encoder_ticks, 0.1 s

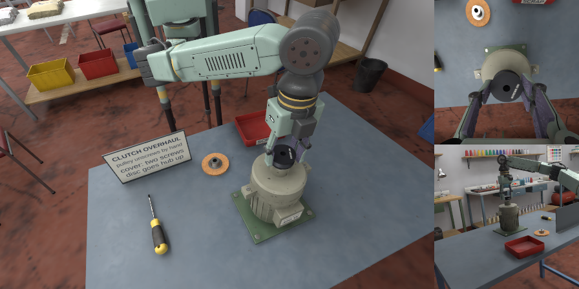R joints 27 107 -79 66 -79 107 -135, 824 85 248, 0 0 -100, 3 100 0, 55. Torso joints 616. Base. Camera 1074 -124 628, -66 16 -74, 32 95 -8
2351,3263,1151,2802,1152,3260,509,55,616,0,0,2048

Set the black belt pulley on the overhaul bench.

2351,3268,1155,2798,1155,3265,508,45,616,0,0,2048
